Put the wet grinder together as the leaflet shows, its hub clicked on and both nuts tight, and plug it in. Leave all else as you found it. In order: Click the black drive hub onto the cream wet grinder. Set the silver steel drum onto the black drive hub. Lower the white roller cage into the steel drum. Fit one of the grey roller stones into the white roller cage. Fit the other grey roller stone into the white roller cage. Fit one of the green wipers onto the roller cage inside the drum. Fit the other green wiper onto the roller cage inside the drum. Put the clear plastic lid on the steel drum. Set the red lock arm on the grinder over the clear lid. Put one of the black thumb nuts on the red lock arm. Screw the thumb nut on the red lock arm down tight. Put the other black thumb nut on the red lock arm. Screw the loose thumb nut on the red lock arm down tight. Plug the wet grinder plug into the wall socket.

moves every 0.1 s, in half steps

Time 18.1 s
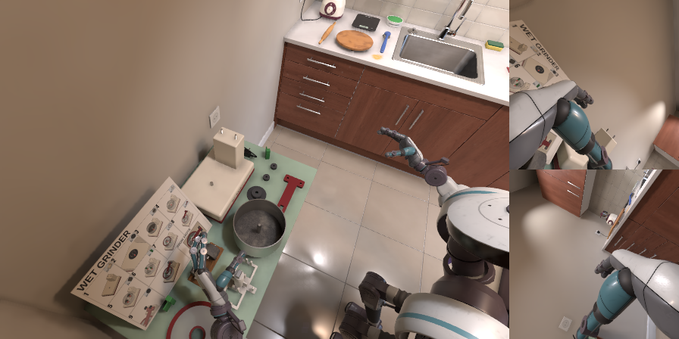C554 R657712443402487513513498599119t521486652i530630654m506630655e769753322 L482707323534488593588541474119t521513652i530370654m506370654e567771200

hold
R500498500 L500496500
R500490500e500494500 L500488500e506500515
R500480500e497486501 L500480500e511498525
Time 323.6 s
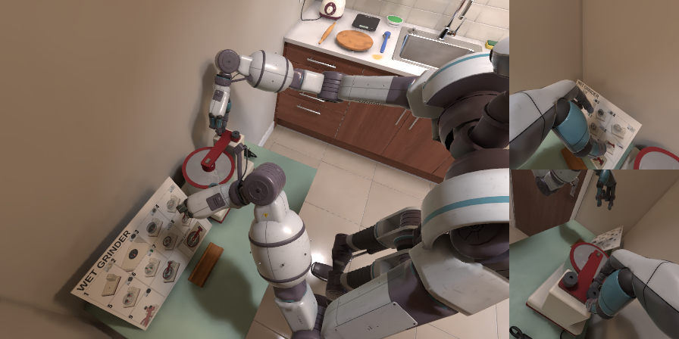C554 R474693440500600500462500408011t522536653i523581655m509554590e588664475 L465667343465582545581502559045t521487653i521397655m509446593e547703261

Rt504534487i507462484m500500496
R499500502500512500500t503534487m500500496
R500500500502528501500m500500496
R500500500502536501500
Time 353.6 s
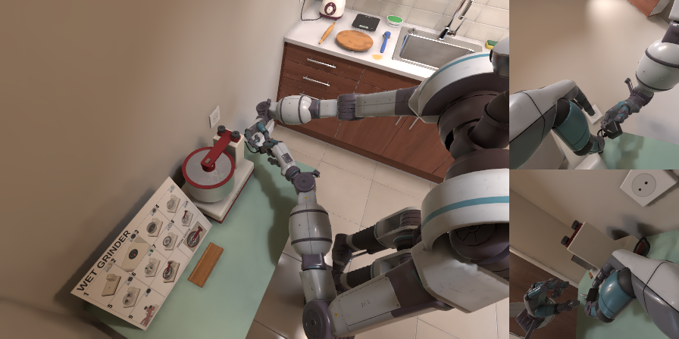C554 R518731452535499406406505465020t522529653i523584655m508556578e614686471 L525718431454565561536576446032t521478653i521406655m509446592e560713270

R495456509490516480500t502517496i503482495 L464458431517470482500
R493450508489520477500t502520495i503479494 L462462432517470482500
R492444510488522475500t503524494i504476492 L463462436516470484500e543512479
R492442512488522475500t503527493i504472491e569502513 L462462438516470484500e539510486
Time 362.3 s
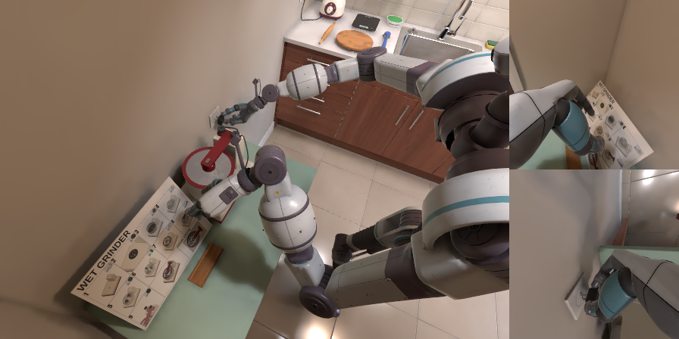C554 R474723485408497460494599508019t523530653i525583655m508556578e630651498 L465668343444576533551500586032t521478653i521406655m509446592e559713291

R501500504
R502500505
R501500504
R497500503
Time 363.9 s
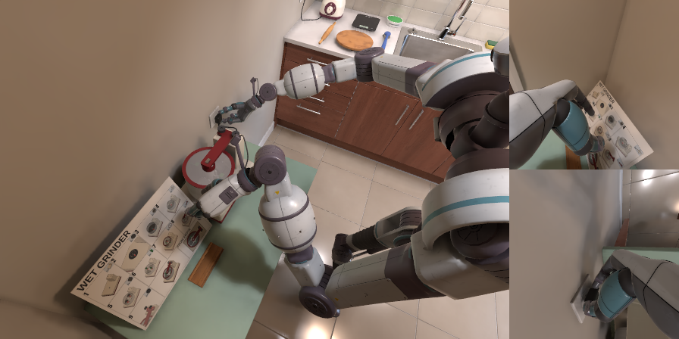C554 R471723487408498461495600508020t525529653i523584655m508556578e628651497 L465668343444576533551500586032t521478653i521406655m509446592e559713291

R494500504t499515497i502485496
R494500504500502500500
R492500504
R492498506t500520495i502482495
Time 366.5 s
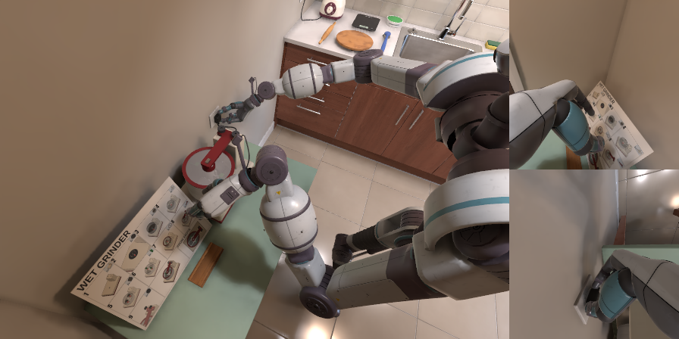C554 R469723488407499462497600503020t521529653i523583654m508556578e625653496 L466668343444576533551500586032t521478653i521406655m509446592e559713291

hold
R490500503
R498500499
R498500499
hold
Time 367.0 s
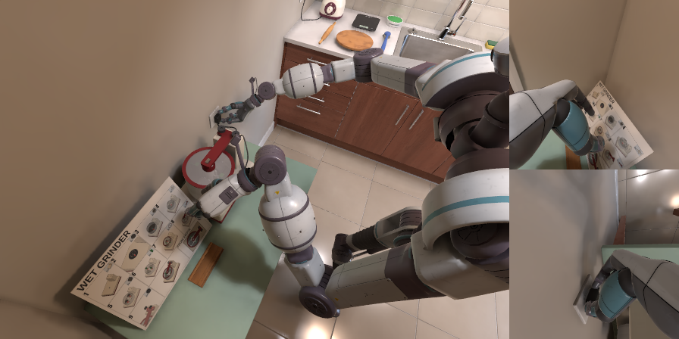C554 R470723488407499463497600503020t522529653i523583654m508556578e626652497 L465668343444576533551500586032t521478653i521406655m509446592e559713291

hold
R500500500500500500500
hold
hold
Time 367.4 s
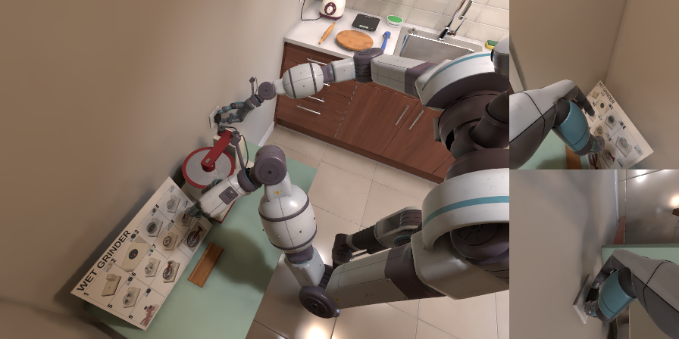C554 R470723488407499463497600503020t522529653i523583654m508556578e626651497 L465668343444576533551500586032t521478653i521406655m509446592e559713291

hold
R500500500500500500500
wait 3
Rt501532490i506468488
Rt500516497i502484496
Rt500499500i499500500
Ri499500500
Ri500501500
Rt500500499
Rt500499500i500501500
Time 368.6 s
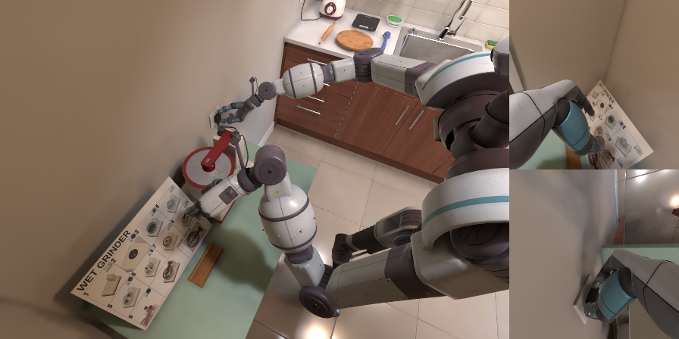C554 R470723488407499463497600503024t522527653i522585655m508556578e627651497 L465668343444576533551500586032t521478653i521406655m509446592e559713291

Rt500496500i499505500m500500501
Rt500492500i499510499m500499506
Rt499491500i499512499m500500507
Rt499495500i499508500m500500507
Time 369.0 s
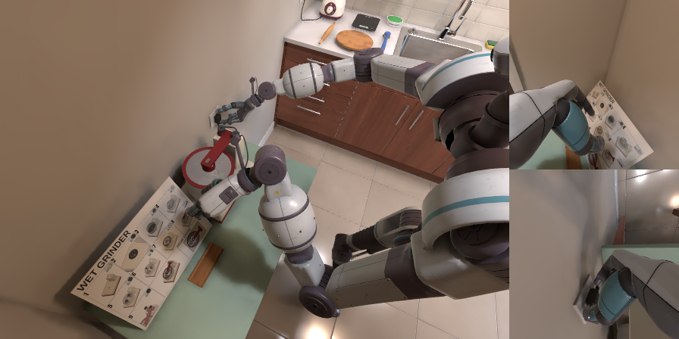C554 R470723488407499463497600503034t522520653i522594654m508556583e627651497 L465668343444576533551500586032t521478653i521406655m509446592e559713291

Rm500500507
Rm500499506
Rm500499505
Rm500499503
hold
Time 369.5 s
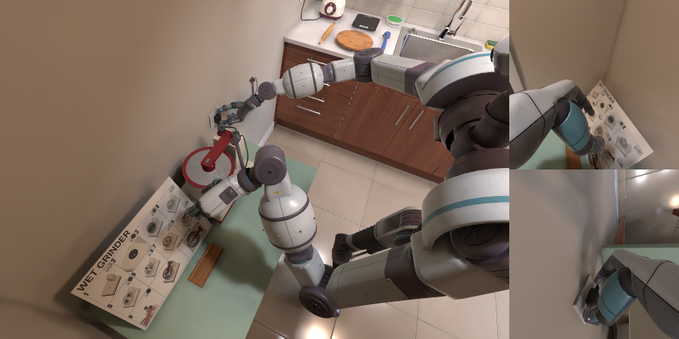C554 R470723488407499463497600503037t521518653i521598655m508555592e627651497 L465668343444576533551500586032t521478653i521406655m509446592e559713291

hold
R522498510502500501500t500498500i500502500m500500501
R549494519t500494500i500505500
R574484525507500498500t500491500i500508500
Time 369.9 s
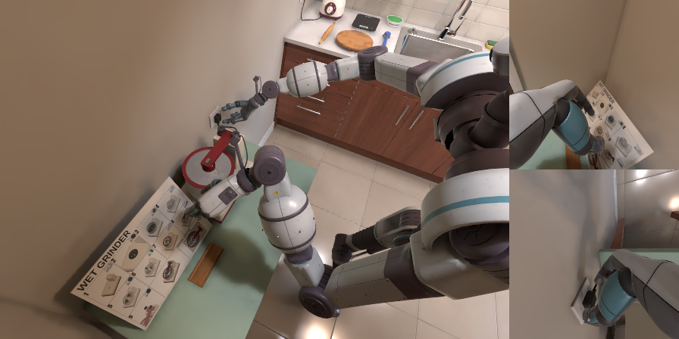C554 R476722490407499463498600505042t521515653i521601655m508554593e631650498 L465668343444576533551500586032t521478653i521406655m509446592e559713291

R586472521511498498500t500491500i500509500
R590450516519496494500
R590438510525496489500
R587426506527496488500
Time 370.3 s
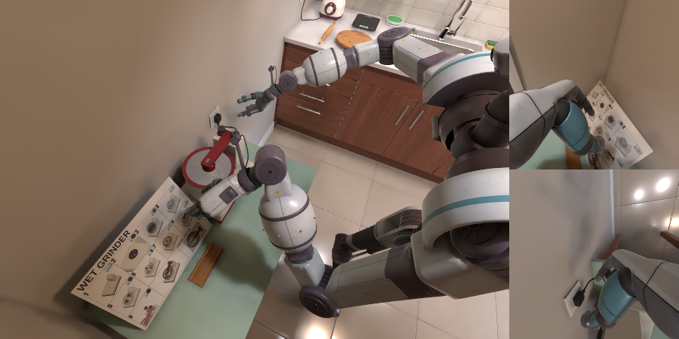C554 R495711494408510462502598520053t521508653i521609655m508554593e647634504 L465668343444576533551500586032t521478653i521406655m509446592e559713291

R585424504529494489500t500499500
R583422503532494488500
R582420503532494488500
R580420500532494488500
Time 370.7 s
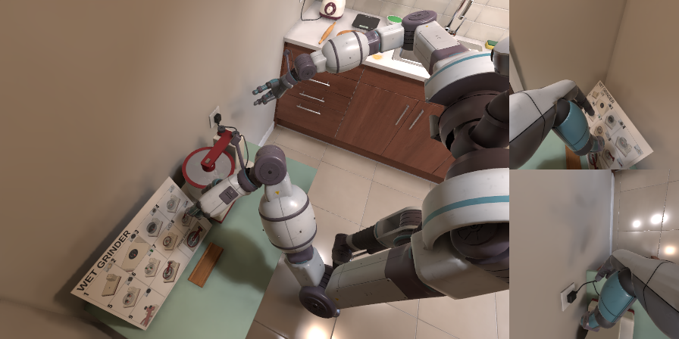C554 R513696494411526463510591541054t521507653i521609655m508554593e664619506 L465668343444576533551500586032t521478653i521406655m509446592e559713291

R580418500532494488500
R580418500531496489500
R578420499529496489500
R572426499525496489500
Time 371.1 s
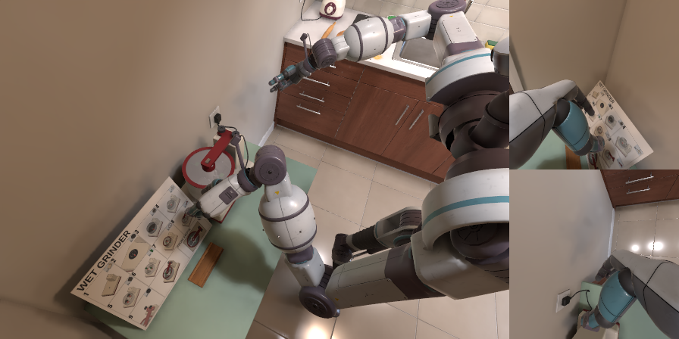C554 R531679495414541469515578561054t521507653i521609655m508554593e681607503 L465668343444576533551500586032t521478653i521406655m509446592e559713291

R561436500522494491500
R549452500517496493500
R538464500512498496500
R525474500507498498500e527488488
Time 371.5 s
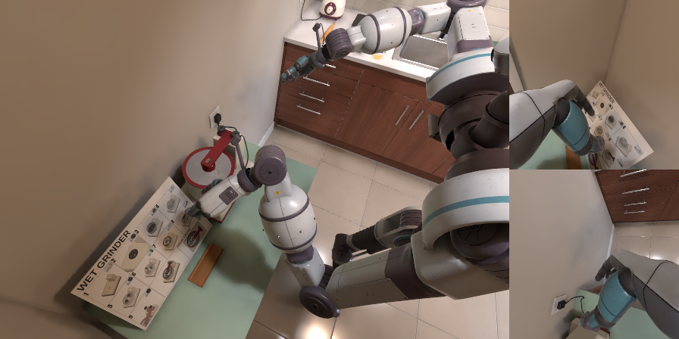C554 R541670495417548472517570569054t521507653i521609655m508554593e691599499 L465668343444576533551500586032t521478653i521406655m509446592e559713291

R516484501503498499500e518498491
R508492501e506498496
R502502501501500498500
hold
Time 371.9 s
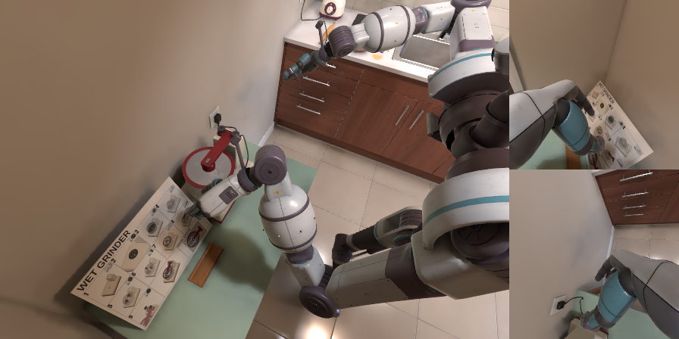C554 R542668495417549472517569570054t521507653i521609655m508554593e694599498 L465668343444576533551500586032t521478653i521406655m509446592e559713291

hold
hold
hold
hold
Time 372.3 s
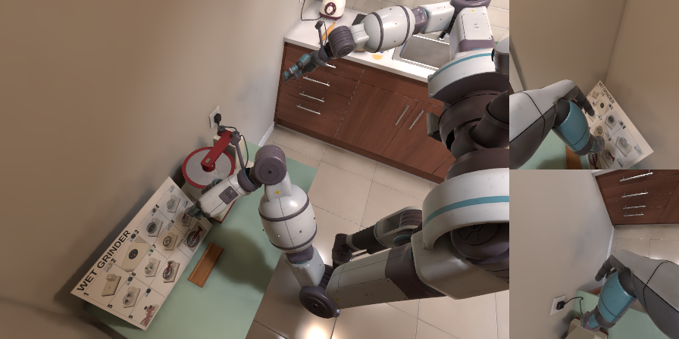C554 R542669495417549472517569570054t521507653i521609655m508554593e694599498 L465668343444576533551500586032t521478653i521406655m509446592e559713291

hold
R500500500
hold
hold
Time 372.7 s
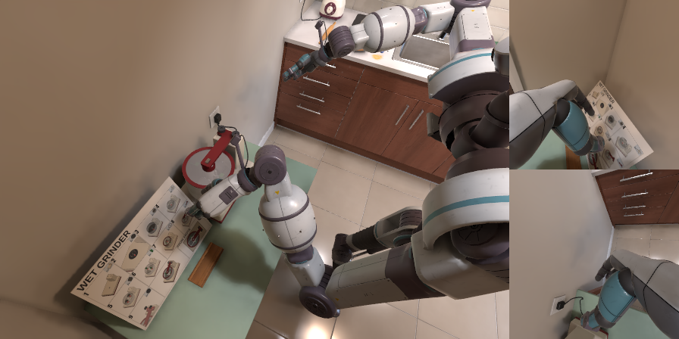C554 R542669495417549472517569570054t521507653i521609655m508554593e694599498 L465668343444576533551500586032t521478653i521406655m509446592e559713291

done
